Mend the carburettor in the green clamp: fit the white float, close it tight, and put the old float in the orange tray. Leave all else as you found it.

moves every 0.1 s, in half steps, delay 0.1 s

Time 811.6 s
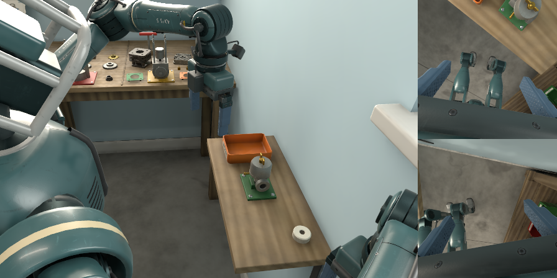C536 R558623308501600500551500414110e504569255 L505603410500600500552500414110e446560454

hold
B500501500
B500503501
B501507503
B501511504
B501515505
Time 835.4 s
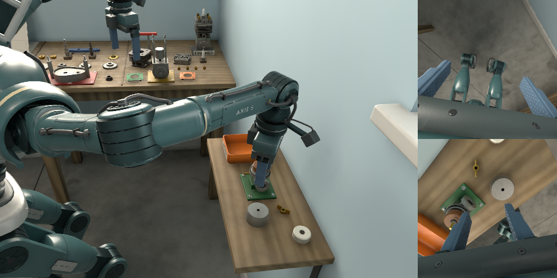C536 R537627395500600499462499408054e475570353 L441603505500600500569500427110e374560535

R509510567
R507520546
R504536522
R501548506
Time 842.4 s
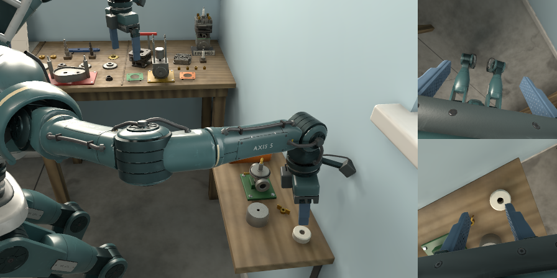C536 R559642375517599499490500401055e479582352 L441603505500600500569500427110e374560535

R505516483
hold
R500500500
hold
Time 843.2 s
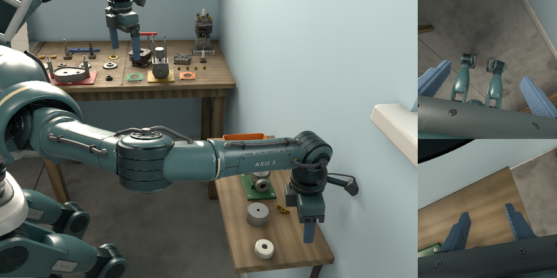C536 R560647370517599498492500400055e479584351 L441603505500600500569500427110e374560535

R460498483502520512500
R449500478503526516500
R451500479503524516500
R456502482503522514500e483530475
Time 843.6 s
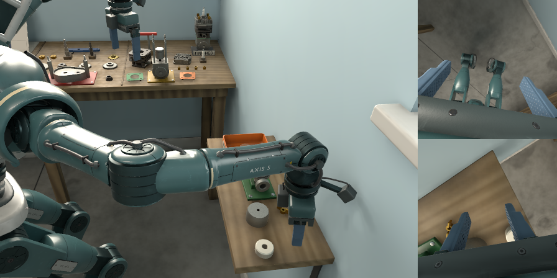C536 R553646367510600498479500402055e476588346 L441603505500600500569500427110e374560535

R460500485502520512500e484520479
R467502490504516507500e486506482
R474504491503512505500e483490485
R484504491501508504500e490492492
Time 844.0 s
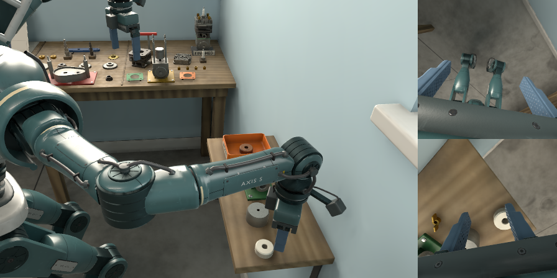C536 R545647364502600500465500406055e473593341 L441603505500600500569500427110e374560535

R493502495e495496497
Re498502498
R500500500
hold
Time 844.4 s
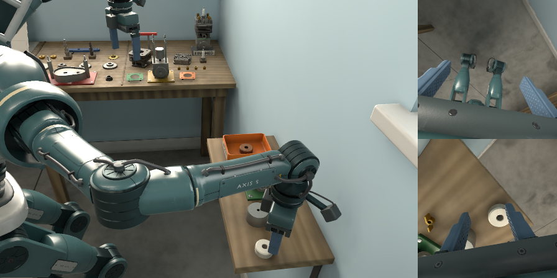C536 R543647363500600500462500408055e471591340 L441603505500600500569500427110e374560535

R498500500
R487500496
R476502491
R471512487
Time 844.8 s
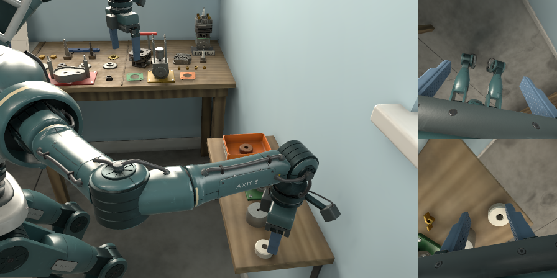C536 R542647363500600500462500408055e470590340 L441603505500600500569500427110e374560535

R473524489
R485526495
R494520499500500500481
R498512500
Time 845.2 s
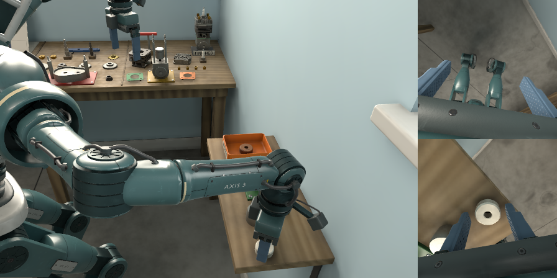C536 R537651361500600500462500408055e466583338 L441603505500600500569500427110e374560535

hold
R500502500
hold
hold
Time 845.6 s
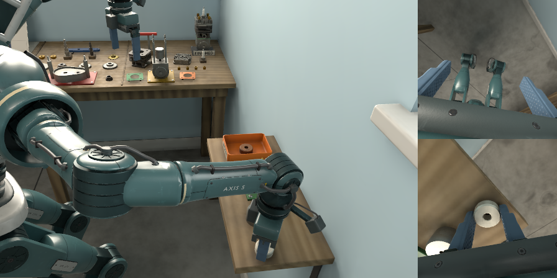C536 R536653361500600500462500408039e466583338 L441603505500600500569500427110e374560535

R502500500500500500497
hold
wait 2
R498490500
R499476504
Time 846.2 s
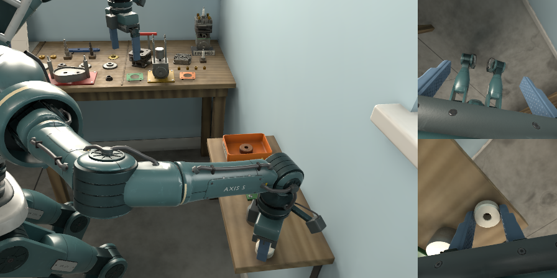C536 R537653361500600500462500408038e467584338 L441603505500600500569500427110e374560535

R502454518
R503438534
R503430555
R503428569e524508520
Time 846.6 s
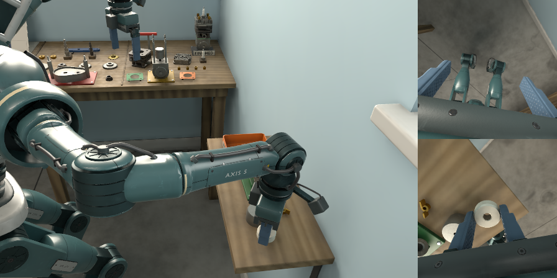C536 R537642366500600500462500408038e467583338 L441603505500600500569500427110e374560535

R505434575e526486529
R505440575e524462538
R505452578
R506468582
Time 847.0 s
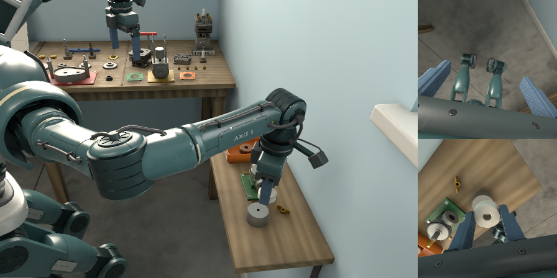C536 R538629381500600499462499408038e472580344 L441603505500600500569500427110e374560535

R507484586
R507494586
R506500580
R505502575
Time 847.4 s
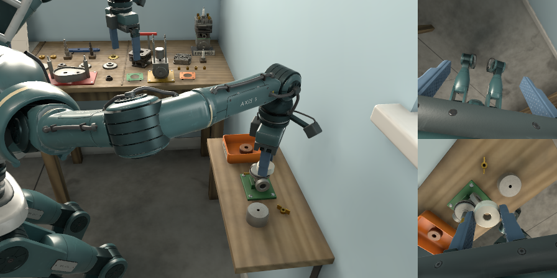C536 R539626399500600499462499408038e476570355 L441603505500600500569500427110e374560535

R503502558
R504500540
R502500520
hold
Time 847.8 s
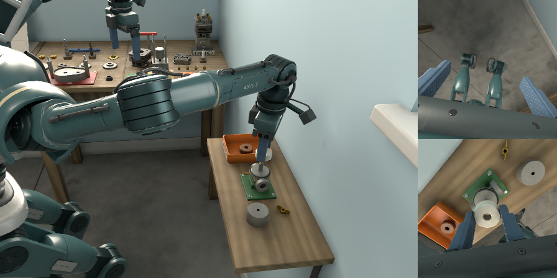C536 R539626410500600500462500408038e480566365 L441603505500600500569500427110e374560535

hold
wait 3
R502498498
hold
hold
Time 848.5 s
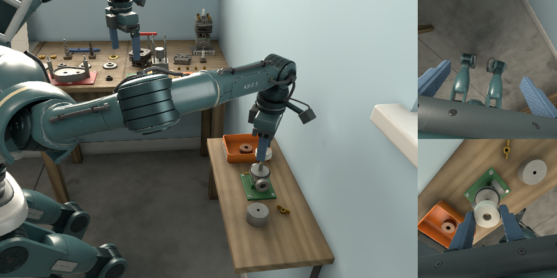C536 R540626411500600500462500407038e480566365 L441603505500600500569500427110e374560535

R498508500
R498516500
R500524500
R500526500
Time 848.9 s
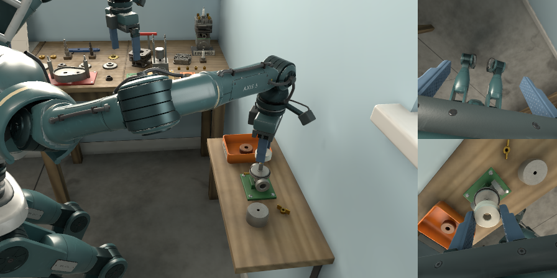C536 R539627410500600500462500408038e480567365 L441603505500600500569500427110e374560535

R500526500
R500526498
R500526498
R500528500
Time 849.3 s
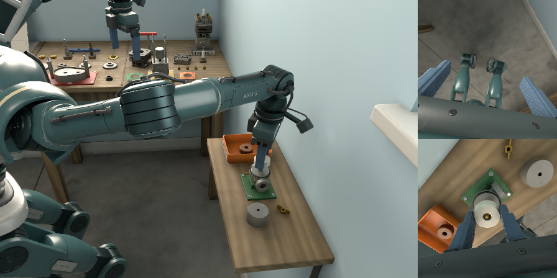C536 R539633410500600500462500407039e481569364 L441603505500600500569500427110e374560535

R500526498
R500518498
R500512498
R500506498
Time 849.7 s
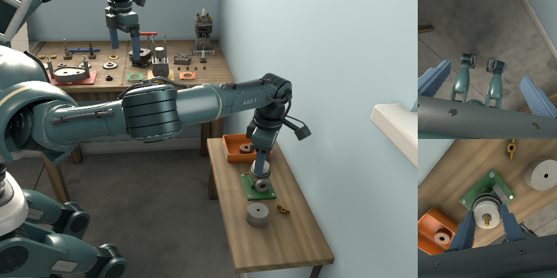C536 R539637411500600500462500407038e481570364 L441603505500600500569500427110e374560535

hold
hold
R500502498500502500512
R500500498
hold
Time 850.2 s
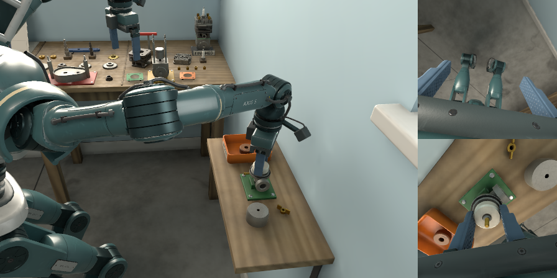C536 R539638410500600500462500408043e481570364 L441603505500600500569500427110e374560535

R500494500
R500484500
R500470500500500500519
R500456498
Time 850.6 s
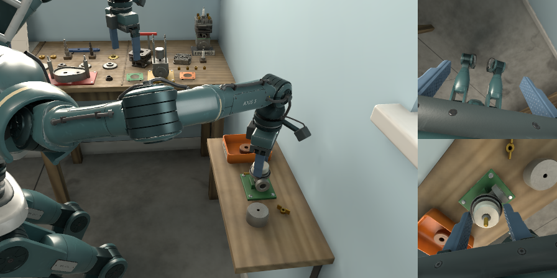C536 R539636410500600500461500408050e481570364 L441603505500600500569500427110e374560535

R499450494
R497464476
R495482452
R490496429
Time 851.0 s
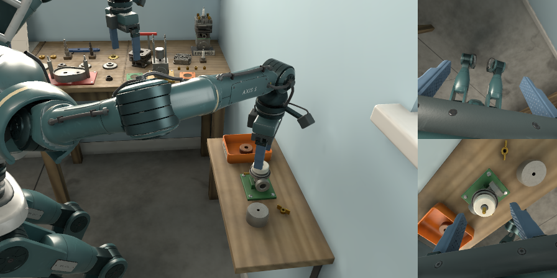C536 R539627408501600500461501408069e479568362 L441603505500600500569500427110e374560535

R487502415
R486520411
R488538421
R493560442
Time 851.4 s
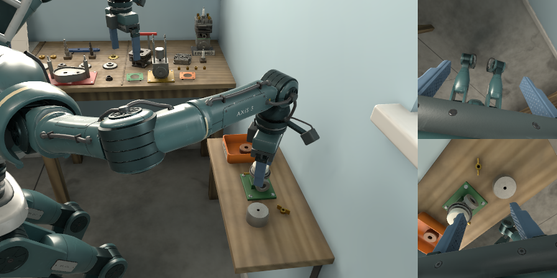C536 R537628392501600501461501408069e474576349 L441603505500600500569500427110e374560535

R495570466e497570472
R497562486498498500500e502550487
R499542496e501530494
R498520498e502508500
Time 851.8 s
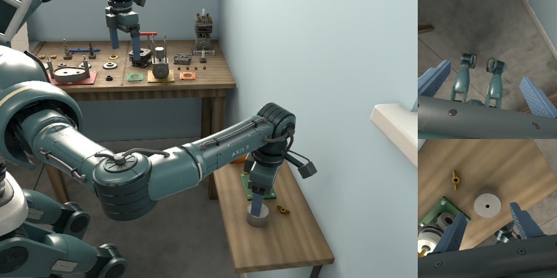C536 R536641383500600500462501408069e473590342 L441603505500600500569500427110e374560535

hold
hold
hold
R500514500
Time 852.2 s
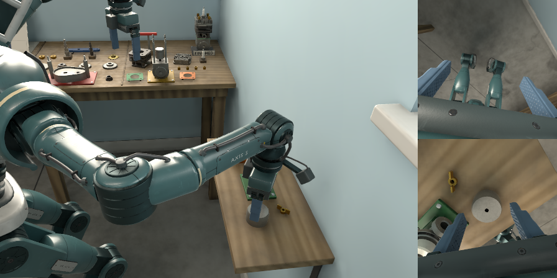C536 R535644383500600500462500408069e473591342 L441603505500600500569500427110e374561535

R500530500
R500534500
R500526500500500500460
R500514502500500500460
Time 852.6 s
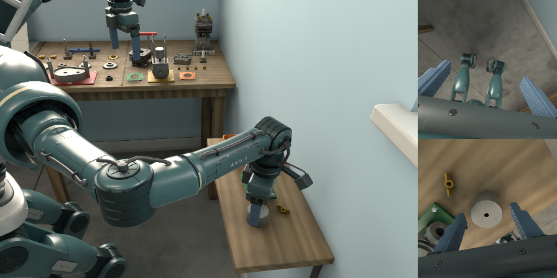C536 R535648383500600500462500408069e473592342 L441603505500600500569500427110e374561535

R500506500500500500460
R502502500500500500460
R500500500500500500490
R500500500500500500490
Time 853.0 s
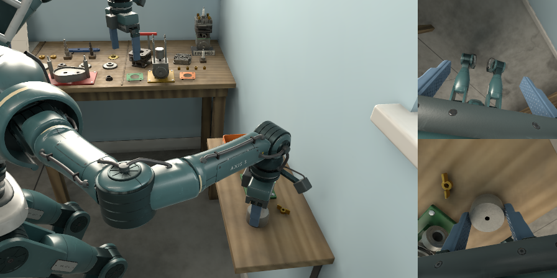C536 R536650383500600500462500408053e473593342 L441603505500600500569500427110e374561535

R500500500500500500490
hold
hold
hold
R500488500
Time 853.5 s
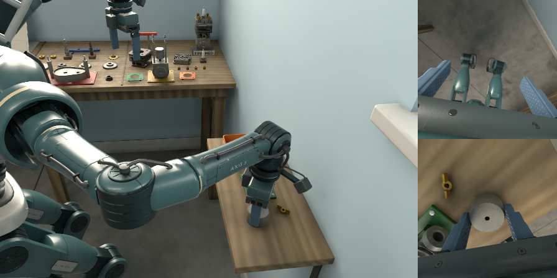C536 R536650383500600500462500408053e473593342 L441603505500600500569500427110e374561535

R500470500
R500446502e500488502
R501428504e501472506
R504418520e506438521
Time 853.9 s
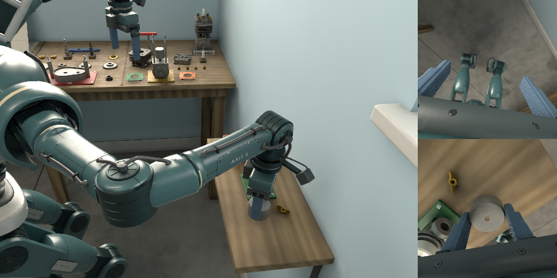C536 R536642383500600500462500408053e473592342 L441603505500600500569500427110e374560535

R506418542e512416538
R510428569e518412558
R513442585
R513466587
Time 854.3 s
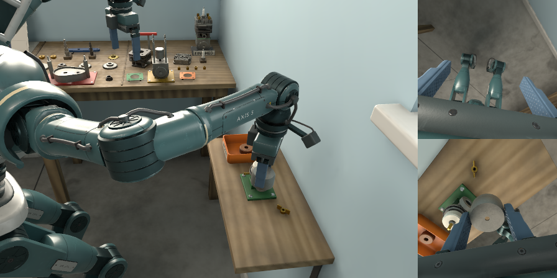C536 R537626394500600500462500407053e475577349 L441603505500600500569500427110e374560535

R512486581
R508498560
R505500538
R503500518
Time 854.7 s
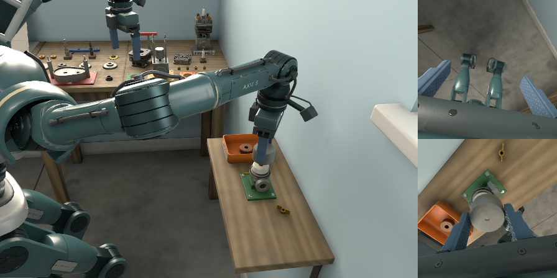C536 R539623409500600500462500407053e479567363 L441603505500600500569500427110e374560535

hold
hold
hold
R500510498
R500522498
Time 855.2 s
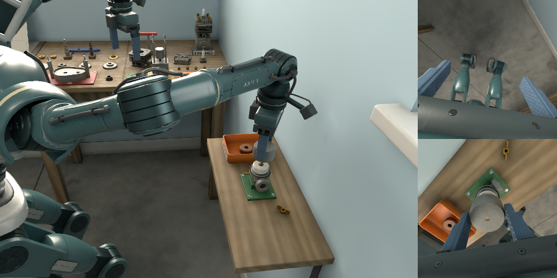C536 R540623411500600500462500407053e480567365 L441603505500600500569500427110e374560535

R500532498
R500534498
R500532500
R500526500
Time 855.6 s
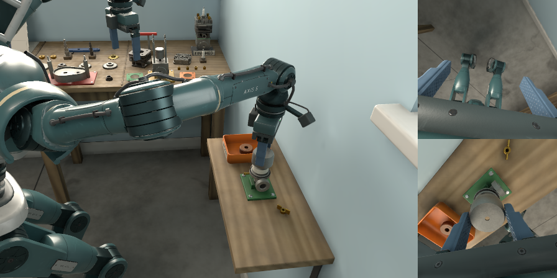C536 R540629410500600500462500407053e480569364 L441603505500600500569500427110e374560535

R500520500500502500500
R500516500
R500516498
R500516498
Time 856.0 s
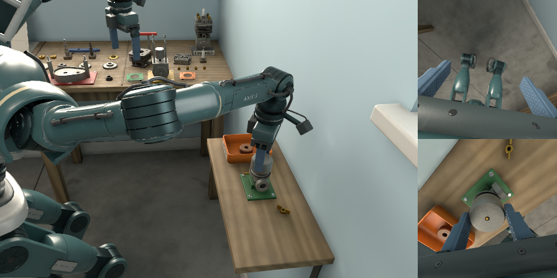C536 R539633411500600500461500408053e481570364 L441603505500600500569500427110e374560535

R500514498
R500512498
hold
hold
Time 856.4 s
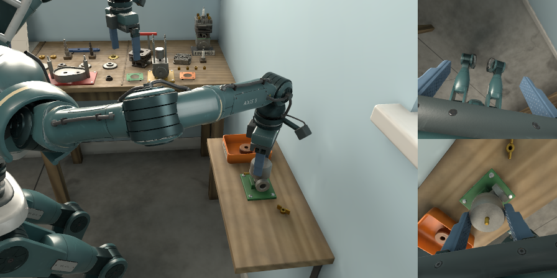C536 R539636411500600500461500408053e481571363 L441603505500600500569500427110e374560535

R500502498500500500513
R500500498
hold
R500494502
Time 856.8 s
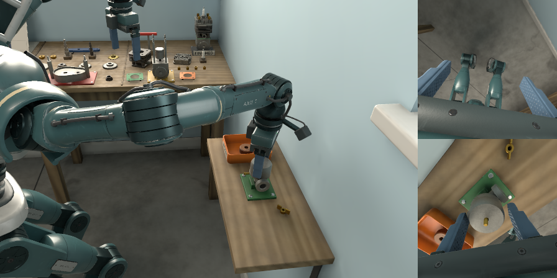C536 R539636410500600500461500408066e481571363 L441603505500600500569500427110e374560535

R500480502
R502466500500500500470
R503458495
R507460486
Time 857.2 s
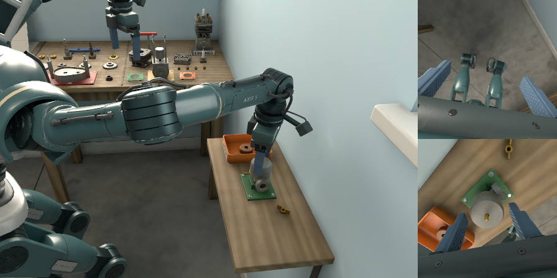C536 R540633410500600500461500408065e481570363 L441603505500600500569500427110e374560535

R522474465500506500500
R535496442498510500500
R546524424498514500500
R547548419500514500500
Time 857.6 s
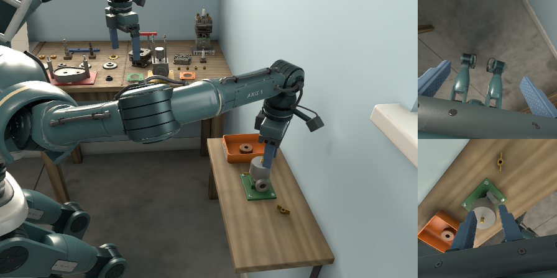C536 R544627403500600500458500409036e480570363 L441603505500600500569500427110e374560535

R540570433500512500500
R526582456500508500500
R512570479
R505550493
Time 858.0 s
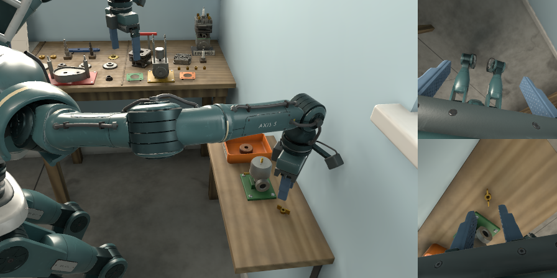C536 R552640390500600500450500413036e483577362 L441603505500600500569500427110e374560535

R500524500
R500508502
hold
R500500500
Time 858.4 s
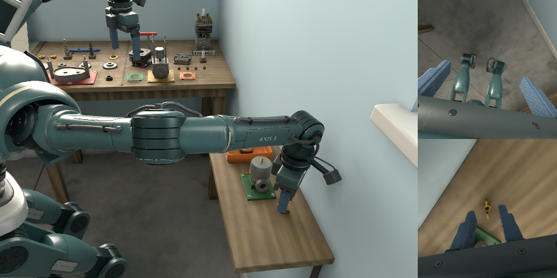C536 R552647389500600500450500413036e484579361 L441603505500600500569500427110e374560535

R500502500
R500514500500502500500
R500526500500504500500
R500528500
R500522500500500500464
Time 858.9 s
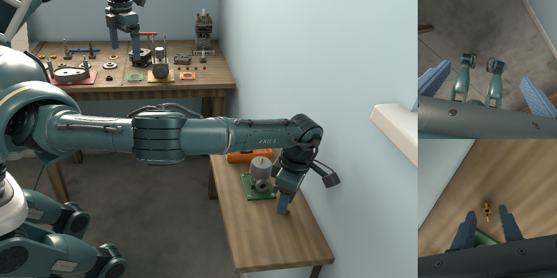C536 R553650389500600500449500414036e484580362 L441603505500600500569500427110e374560535

R500514500
R500506500
hold
hold
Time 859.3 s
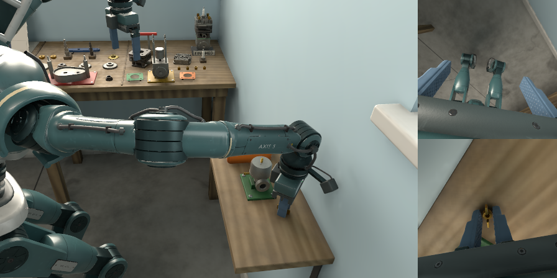C536 R553653389500600500449500414014e484581362 L441603505500600500569500427110e374560535

R500488500
R498472500
R498450502
R497432505500498500500
